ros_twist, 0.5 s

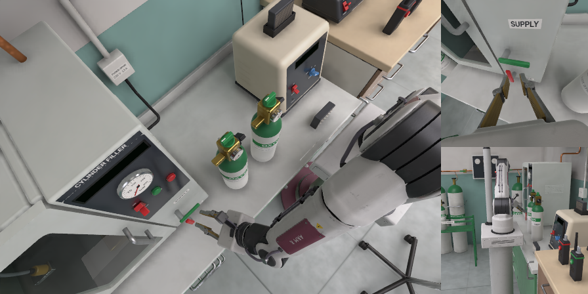R 271 585 165, 69 35 -63, 45 -89 0, 29. Camera 128 520 904, 35 -18 -92, -69 -72 -12

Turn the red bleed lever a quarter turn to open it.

twist: {linear: {x: -0.029, y: -0.008, z: 0.045}, angular: {x: -0.02, y: 0.01, z: 0.04}}
gripper: {position: 0.124}
